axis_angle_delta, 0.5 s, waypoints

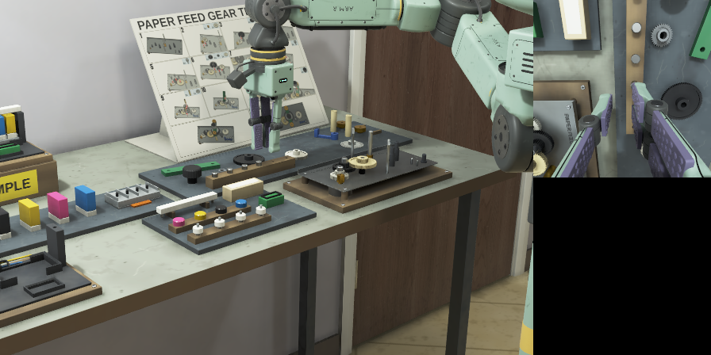R 687 148 79, -2 0 -100, 100 -2 -2, 22. Base. Camera -505 1156 570, 72 -61 -34, -64 -77 1

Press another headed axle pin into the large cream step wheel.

position: 1.5 0.9 -1.1; rotation: 0.28 -0.96 -0.01 0.6
